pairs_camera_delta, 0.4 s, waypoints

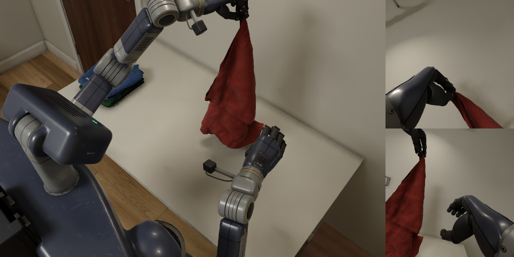R 186 31 968, 17 -25 95, 55 -78 -30, 47, tips 16 16 124, 21 78 126, 4 78 125, -12 79 121, -27 80 109. L 134 -306 936, 61 23 76, -65 70 31, 0, tips 15 -39 125, 22 -50 126, 7 -50 127, -13 -47 122, -27 -49 109. Base. Camera 1897, 0 -64 -77

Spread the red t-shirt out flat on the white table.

R: position x=+3 y=+32 z=+7 rotation rx=+7.3 ry=-3.1 rz=+8.1 grip=+1 thumb thumb_x=+0 thumb_y=+0 thumb_z=-1 index index_x=+0 index_y=+0 index_z=+0 middle middle_x=+0 middle_y=+1 middle_z=+0 ring ring_x=+0 ring_y=+0 ring_z=+0 little little_x=+0 little_y=+0 little_z=+0 | L: position x=+12 y=+8 z=-10 thumb thumb_x=+5 thumb_y=-36 thumb_z=-19 index index_x=-3 index_y=+20 index_z=-10 middle middle_x=-2 middle_y=+13 middle_z=-7 ring ring_x=+0 ring_y=-1 ring_z=+0 little little_x=+0 little_y=-1 little_z=+0 | base forward=+0 left=+0 turn_left=+0.0
